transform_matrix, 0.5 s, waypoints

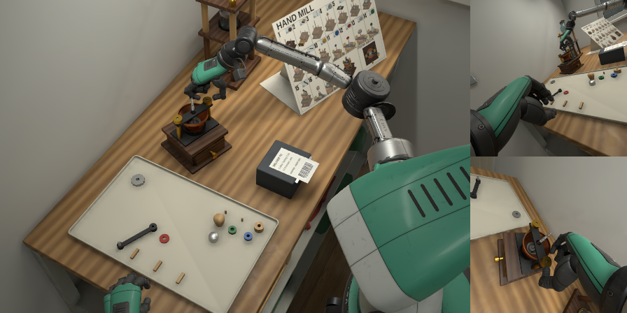R 590 -476 1009, 2 0 -100, 96 28 2, 18, tips 17 24 106, 17 70 107, 7 44 75, -10 40 66, -22 39 60. L 564 85 968, 1 -55 -83, -41 76 -51, 16, tips 15 -32 124, 21 -62 125, 4 -62 125, -13 -63 122, -28 -65 109. Base. Camera 256 473 2004, 16 -61 -78, -97 -25 -1
right matrix: -0.276 0.961 0.019 0.590 0.961 0.276 0.004 -0.476 -0.001 0.020 -1.000 1.009; gripper: 0.018; thumb: 0.017 0.024 0.106; index: 0.017 0.070 0.107; middle: 0.007 0.044 0.075; ring: -0.010 0.040 0.066; little: -0.022 0.039 0.060
left matrix: -0.913 -0.407 0.007 0.564 -0.343 0.760 -0.552 0.085 0.220 -0.507 -0.834 0.968; gripper: 0.016; thumb: 0.015 -0.032 0.124; index: 0.021 -0.062 0.125; middle: 0.004 -0.062 0.125; ring: -0.013 -0.063 0.122; little: -0.028 -0.065 0.109
base: 0.000 0.000 0.000

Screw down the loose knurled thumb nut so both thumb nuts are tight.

right matrix: -0.276 0.961 0.020 0.591 0.961 0.276 0.005 -0.476 -0.001 0.021 -1.000 1.004; gripper: 0.011; thumb: 0.017 0.029 0.107; index: 0.017 0.066 0.108; ring: -0.010 0.040 0.067; little: -0.021 0.039 0.060
left matrix: -0.913 -0.407 0.007 0.564 -0.343 0.760 -0.552 0.085 0.219 -0.507 -0.834 0.968; thumb: 0.015 -0.031 0.124; middle: 0.004 -0.063 0.125; little: -0.028 -0.064 0.109
